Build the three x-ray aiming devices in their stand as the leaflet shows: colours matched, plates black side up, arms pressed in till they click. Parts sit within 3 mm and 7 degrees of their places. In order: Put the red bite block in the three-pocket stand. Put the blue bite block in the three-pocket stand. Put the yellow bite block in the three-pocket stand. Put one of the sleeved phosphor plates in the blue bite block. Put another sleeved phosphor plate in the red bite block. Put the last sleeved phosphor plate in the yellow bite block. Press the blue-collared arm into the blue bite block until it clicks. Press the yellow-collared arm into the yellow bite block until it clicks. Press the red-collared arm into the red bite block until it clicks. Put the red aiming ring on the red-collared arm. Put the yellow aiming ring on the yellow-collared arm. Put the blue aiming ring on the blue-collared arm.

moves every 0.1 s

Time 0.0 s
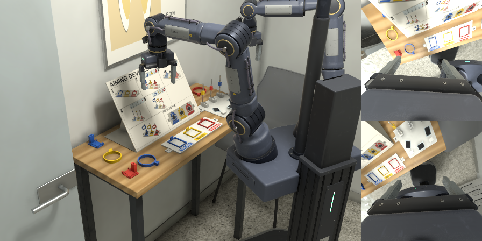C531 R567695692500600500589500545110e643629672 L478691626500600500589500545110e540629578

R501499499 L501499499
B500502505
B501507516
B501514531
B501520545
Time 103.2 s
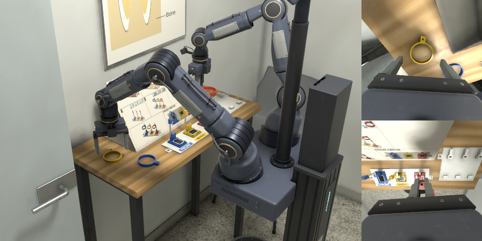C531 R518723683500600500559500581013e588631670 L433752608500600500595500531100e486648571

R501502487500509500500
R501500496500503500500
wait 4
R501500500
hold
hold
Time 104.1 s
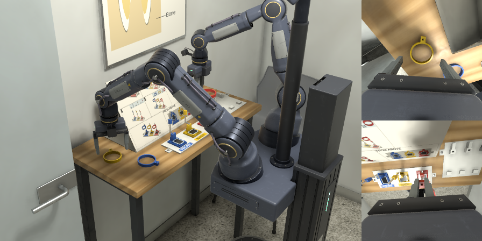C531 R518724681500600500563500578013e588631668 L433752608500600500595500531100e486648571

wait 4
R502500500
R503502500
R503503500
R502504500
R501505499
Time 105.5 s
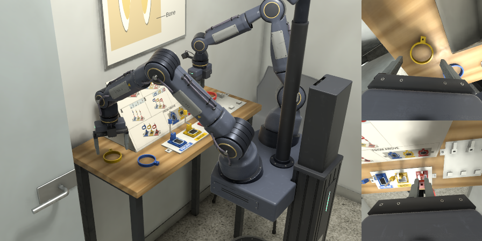C531 R518727681500600500563500578013e587631669 L433752608500600500595500531100e486648571

R501513500
R501516500
R502515499
R502511499
R501506500500501500514
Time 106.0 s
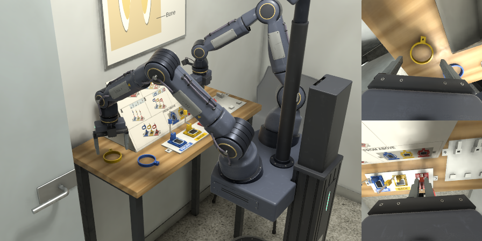C531 R518735681500600500563500578013e583633670 L433752608500600500595500531100e486648571

R501502500
R501500500500500501500
hold
R501498500 L501501500500500500487
R501488500 L500509503
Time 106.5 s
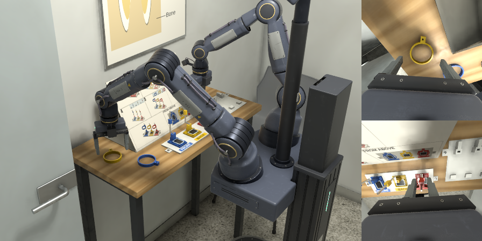C531 R518735681500600500563500577027e583633670 L433753608500600500595500531100e485649571

R502475500 L499518506500500500485
R508462504 L499521505
R516457511500500500509 L500518502500500500460
R530467521 L501510500500500501460
R541482529500500499516 L501502500500500501460
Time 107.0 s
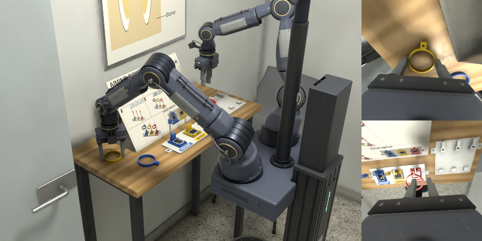C531 R528717688499600500563500578028e597629669 L432761610500600500595500531071e482653574

R546493533 L501502500500500500490
R547498534500500500516 L501502500500500500490
R547499534500500500500 L501502500500500500490
R547499534500500499507
R547499533
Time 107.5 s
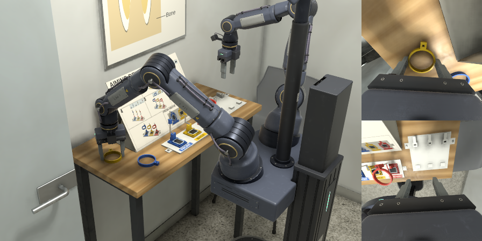C531 R553716707500600500563500578057e614629668 L432761610501600500595499531071e481653574

R543499530500500500503
R534499524
R523499516
R512499508
hold
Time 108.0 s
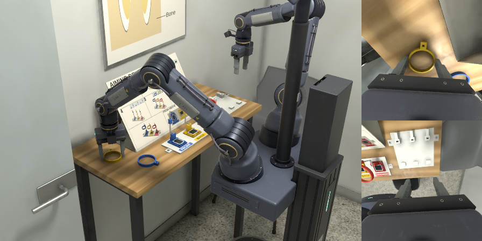C531 R566716716499600499563501578060e620629667 L432761610501600500595499531071e481653574

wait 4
R500500499
hold
hold
R500499499
hold
L501500499
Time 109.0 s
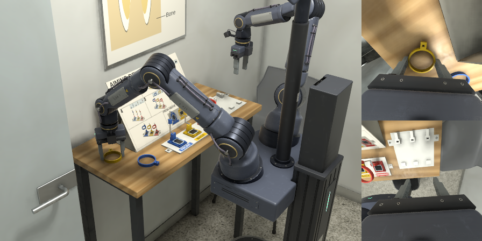C531 R565716716500600500563500578060e620629667 L432761610501600500595499531071e481653574

L501488499
L501472500500499501500
L502454500500495501500
L503443500500491500500
L507440503500489499500
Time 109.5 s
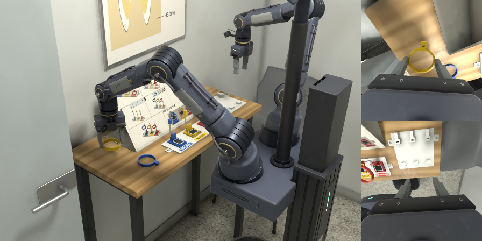C531 R566715716500600500563500578060e620629667 L432743610500600500593500537071e488646570

L516442508500489499500
L531455516500489500500
L545468523500489500500
L554481527500489500500
L557489529500490499500
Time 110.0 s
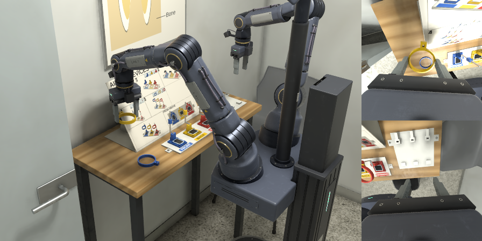C531 R566716716500600500563500578060e620629667 L450722620499600500583500556071e503635568

L557495530500492499500
L556499529500493499500
L557500529500492500500
L556500529500492500500
L557500530501493500500
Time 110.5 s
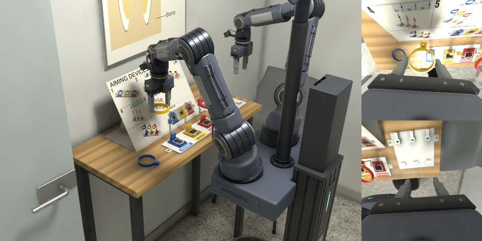C531 R566716716500600500563500578060e620629667 L481721637499600500573501568071e511631571

L557500530501493499500
L555500528500493499500
L551501526500493500500
L540504520501494500500
L527506513501496499500
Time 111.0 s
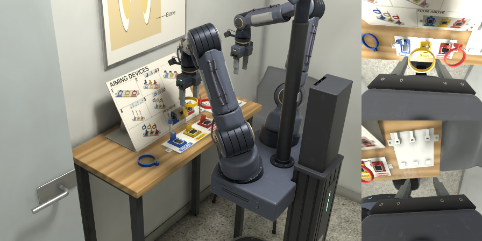C531 R566716716500600500563501578060e620629667 L509722652499600500564500577071e518631581

L512504505
L503501501
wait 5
L500500498
hold
L500499498
hold
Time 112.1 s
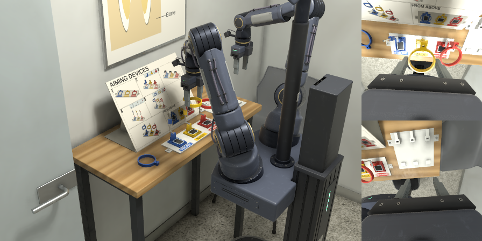C531 R566716716500600500563501578060e620629667 L511723654500600501563499578071e518631583

hold
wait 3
L500501499
L500502499
L500504498
L501505498
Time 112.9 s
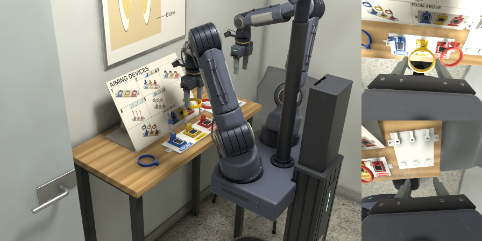C531 R566716716500600500563501578060e620629667 L511724654500600501563499578071e518631583

L501505499
L500505499
L500503499
L500501499
hold
hold
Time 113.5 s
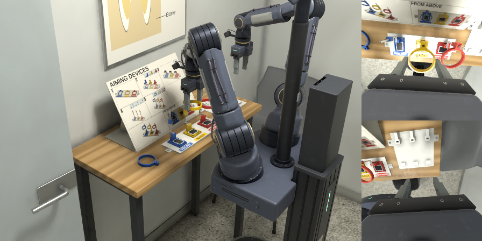C531 R566716716500600500563501578060e620629667 L511726654500600501563499578071e518631584

L500506499
L500513499
L500516498
L501515498
L501511499
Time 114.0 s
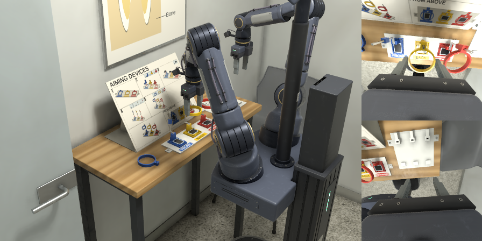C531 R566716716500600500563501578060e620629667 L511733654500600500563499578071e517632587

L500506499500500500514
hold
hold
L501500499
hold
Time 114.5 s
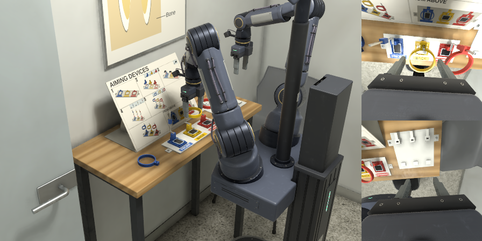C531 R566716716500600500563501578060e620629667 L511735654500600500563500578085e517633588

hold
L500497499
L500486499
L501473499500502501500
L501460498500512501500
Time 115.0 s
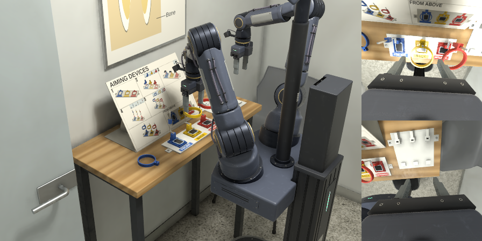C531 R566716716500600500563501578060e620629667 L512726654500600500566500575085e518632585

L500453498500524500500
L499452499500531500500
L499455499500535500500
L499462496500537500500
L496470492499537500496
